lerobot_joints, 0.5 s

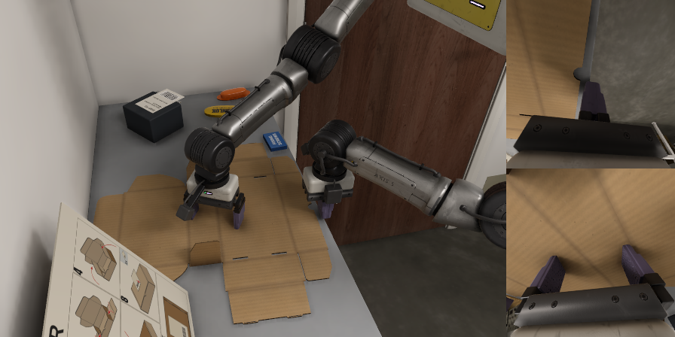R joints 47 -13 -34 33 16 -80 -24, 599 14 15, 0 0 -100, 81 -59 0, 94. L joints 18 20 -52 104 26 -99 -47, 373 81 18, 1 1 -100, -98 19 -1, 0. Torso joints 546. Base. Camera 743 689 686, -25 -74 -62, -94 33 -1
{"right_j1.pos": 46.9, "right_j2.pos": -13.1, "right_j3.pos": -33.8, "right_j4.pos": 33.0, "right_j5.pos": 16.3, "right_j6.pos": -79.7, "right_j7.pos": -24.4, "right_grip.pos": 100, "left_j1.pos": 18.2, "left_j2.pos": 19.8, "left_j3.pos": -52.3, "left_j4.pos": 104.2, "left_j5.pos": 26.0, "left_j6.pos": -99.0, "left_j7.pos": -46.5, "left_grip.pos": 0, "t1.pos": 546.0, "forward.pos": 0.0, "left.pos": 0.0, "turn_left.pos": 0.0}

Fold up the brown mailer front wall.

{"right_j1.pos": 46.9, "right_j2.pos": -13.3, "right_j3.pos": -33.9, "right_j4.pos": 31.3, "right_j5.pos": 16.1, "right_j6.pos": -78.1, "right_j7.pos": -24.2, "right_grip.pos": 100, "left_j1.pos": 18.5, "left_j2.pos": 19.4, "left_j3.pos": -52.4, "left_j4.pos": 102.5, "left_j5.pos": 26.0, "left_j6.pos": -98.0, "left_j7.pos": -47.0, "left_grip.pos": 0, "t1.pos": 545.0, "forward.pos": 0.0, "left.pos": 0.0, "turn_left.pos": 0.0}
